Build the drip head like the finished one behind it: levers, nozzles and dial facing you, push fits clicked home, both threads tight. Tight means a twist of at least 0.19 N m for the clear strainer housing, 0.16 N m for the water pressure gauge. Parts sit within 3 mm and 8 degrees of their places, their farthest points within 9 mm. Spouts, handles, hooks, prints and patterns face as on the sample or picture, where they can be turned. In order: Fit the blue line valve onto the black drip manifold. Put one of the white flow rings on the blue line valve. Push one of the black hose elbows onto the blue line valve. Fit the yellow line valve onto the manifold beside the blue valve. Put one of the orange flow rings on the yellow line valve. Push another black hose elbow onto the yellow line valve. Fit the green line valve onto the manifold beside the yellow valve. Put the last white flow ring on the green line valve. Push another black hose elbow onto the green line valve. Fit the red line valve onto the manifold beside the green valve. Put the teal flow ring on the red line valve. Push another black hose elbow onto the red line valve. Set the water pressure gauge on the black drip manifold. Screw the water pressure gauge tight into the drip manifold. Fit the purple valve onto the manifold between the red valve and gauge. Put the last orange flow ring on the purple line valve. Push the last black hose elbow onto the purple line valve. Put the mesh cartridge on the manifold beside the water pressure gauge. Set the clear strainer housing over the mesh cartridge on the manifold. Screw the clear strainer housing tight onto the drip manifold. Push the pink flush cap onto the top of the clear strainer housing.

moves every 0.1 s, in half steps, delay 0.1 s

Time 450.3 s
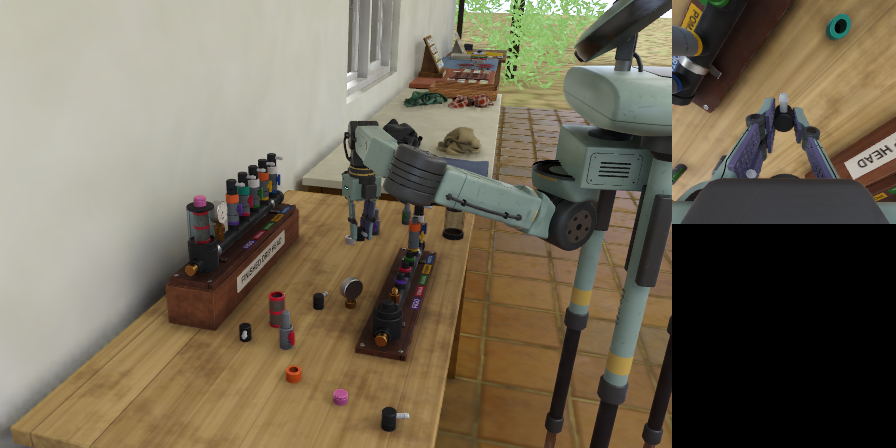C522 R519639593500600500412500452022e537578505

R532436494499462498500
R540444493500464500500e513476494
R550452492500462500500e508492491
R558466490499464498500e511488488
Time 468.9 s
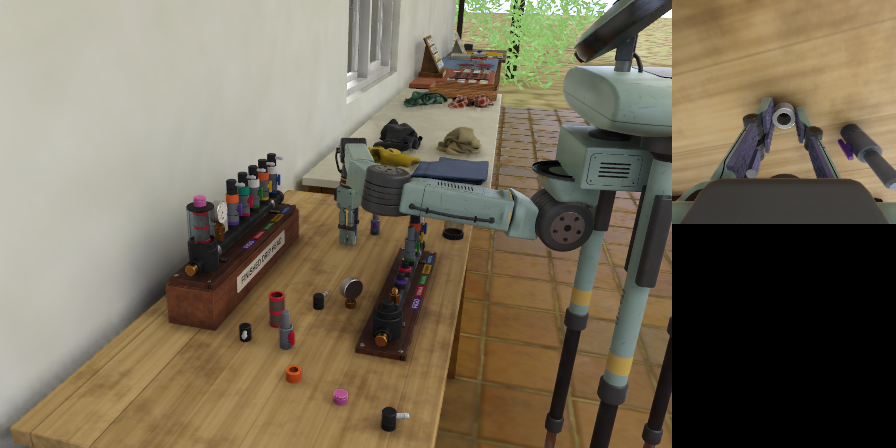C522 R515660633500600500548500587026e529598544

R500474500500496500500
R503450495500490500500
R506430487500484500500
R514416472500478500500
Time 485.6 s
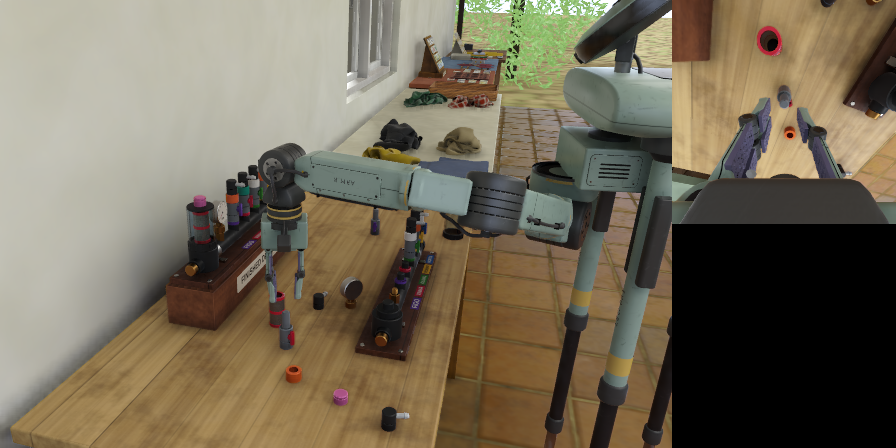C522 R479634501500600501600500506034e563578468

R500530500
R500550500500496500500
R499558498
R500554500500498500500
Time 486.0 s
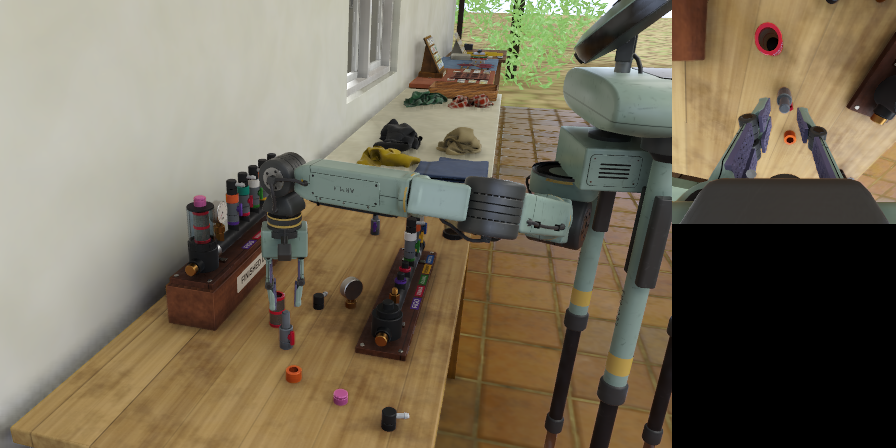C522 R479640501500600501600500507034e563580467

R500538500500498500473
R500522500
R500510500
hold
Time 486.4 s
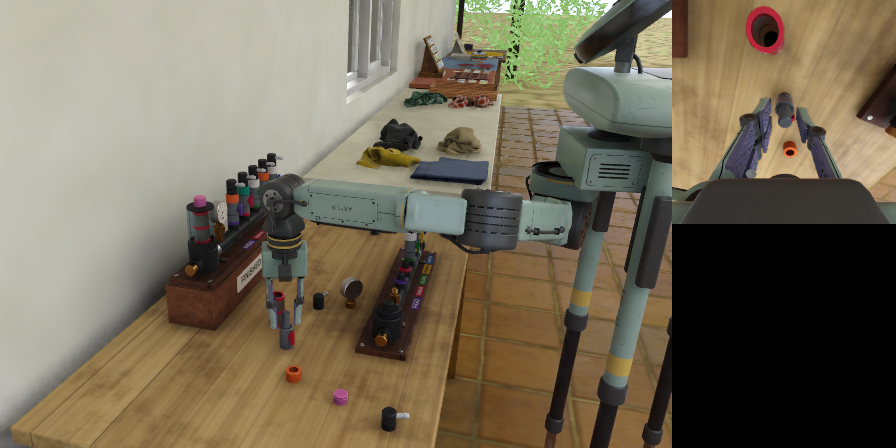C522 R478648501500600500600500509026e562584466

hold
hold
hold
hold
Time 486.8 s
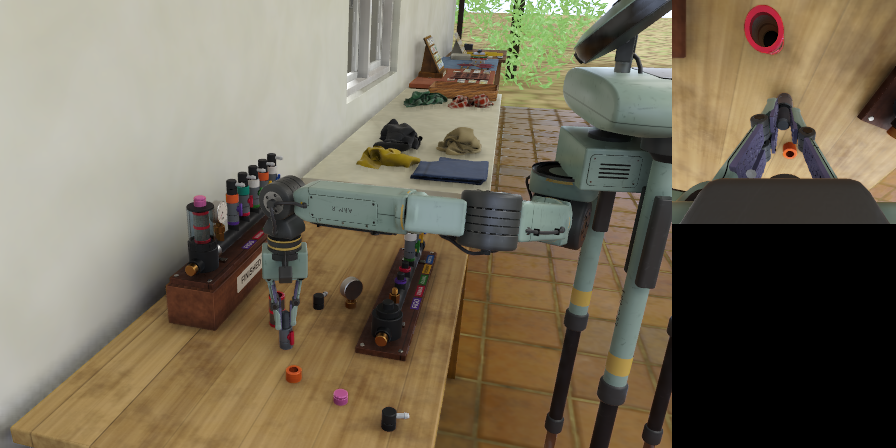C522 R479649501500600500600500509014e562584466

R500486500500502500500
R503470503500506500500
R515448514500516500500
R530432528500526500500
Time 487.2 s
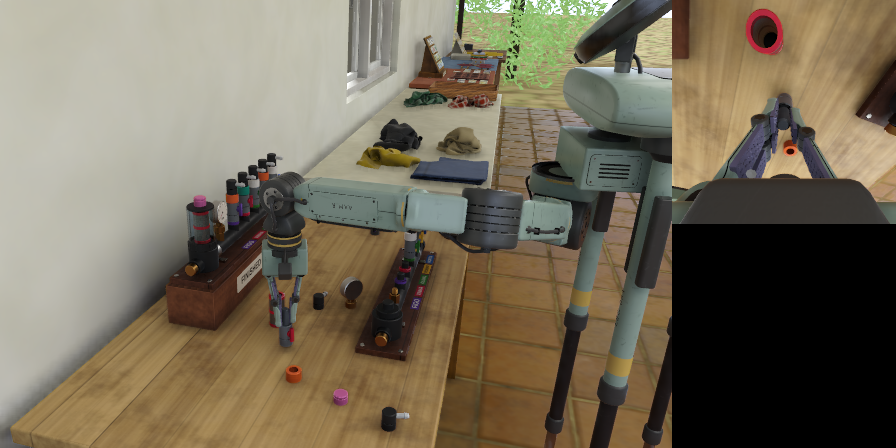C522 R479645501500600501600500506013e563581466

R550432545500534500500
R567444558499536498500e529472491
R577458569499538498500e527484487
R583466574501538497500e518508484
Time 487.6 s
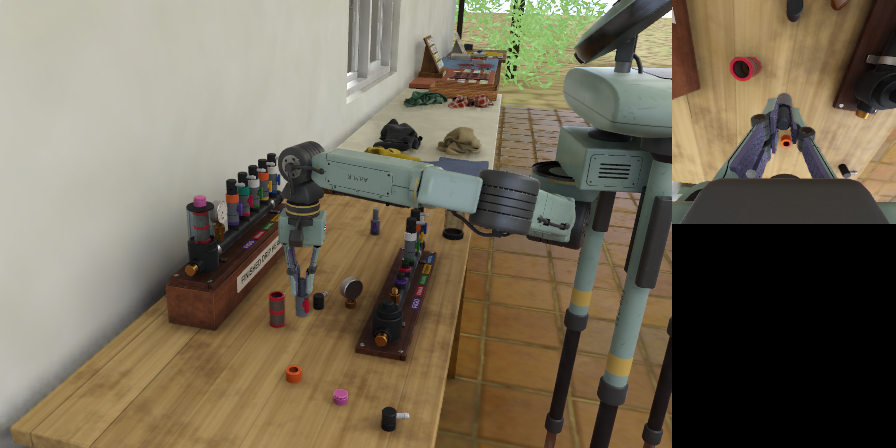C522 R490632511499600500598501482013e569575464

R584474576501540497500e512514486
R583480574501538497500e510506491
R584482576501538497500e506496498
R584482576502538499500
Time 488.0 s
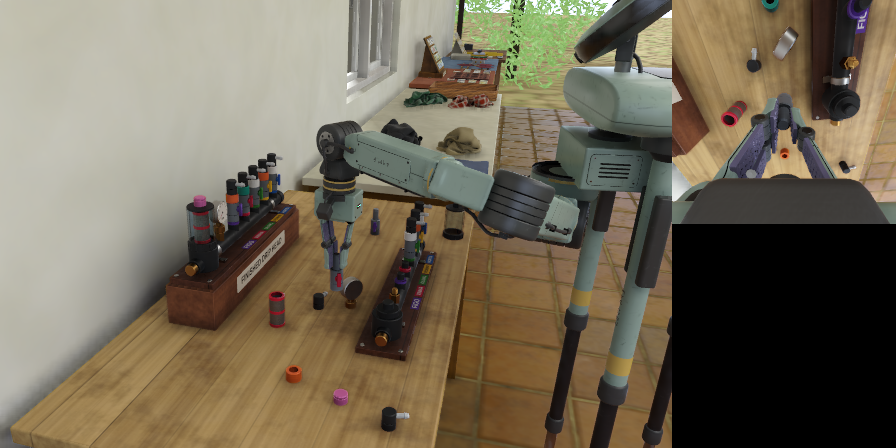C522 R508627526499600500589500455013e572576463

R584482576502538499500
R586484575501538497500
R584486576499538498500
R582488576499538498500
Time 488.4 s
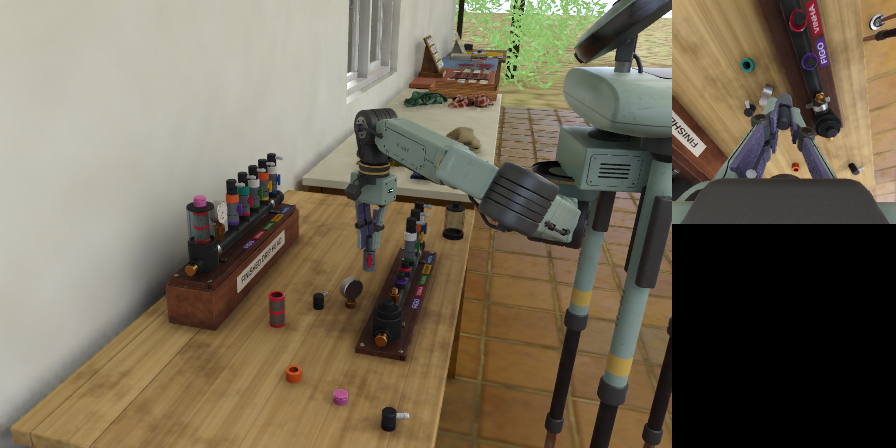C522 R526623542499600500574500432013e571573465

R579494573501536497500
R571504563503532497500e470502523
R550512545502522499500e473508515
R528516527502516499500e480510511
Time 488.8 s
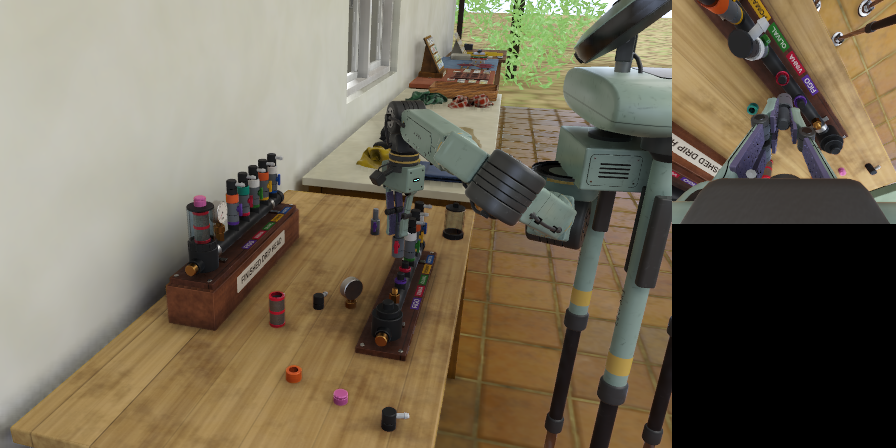C522 R541623555500600500555500417013e565572469

R510512511501526497500
R501506504501544497500
R500500500500574500500e481530500
R500500500500600500500
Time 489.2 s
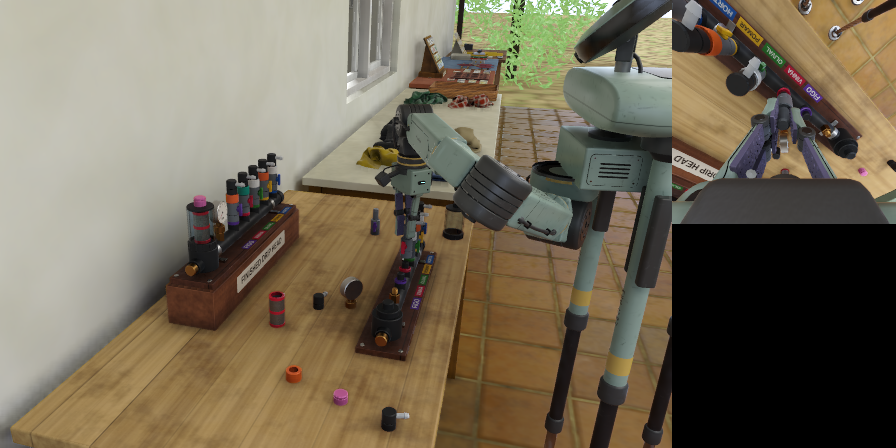C522 R544625558501600500533500406013e562576470

R500500500500614500500e474542504
R498500501500614500500e488520502
R500500500500618500500e494510500
R500500500500616500500e499500498
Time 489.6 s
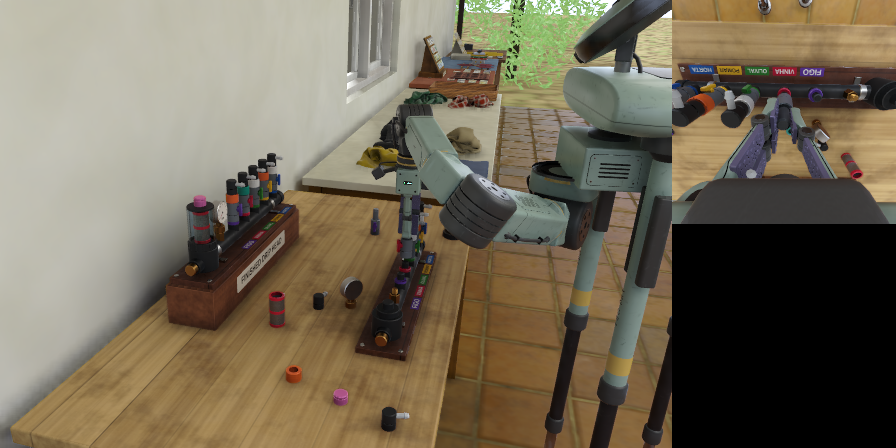C522 R543625558501600500464500407013e558582470

R500500500500616500500e502496499
R500500500500614500500e498502501
R500500500502618499500e500502500
R500500500502616499500e502498499
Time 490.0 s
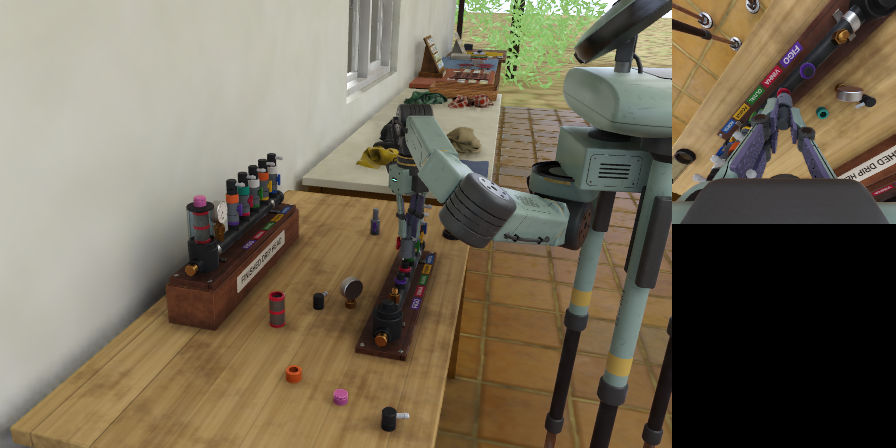C522 R544625557500600499407500464013e558582471

R500500500500616500500e498502501
R500500500500616500500e498502501
R500500500500614500500e502496499
R500500500500618500500e503496497
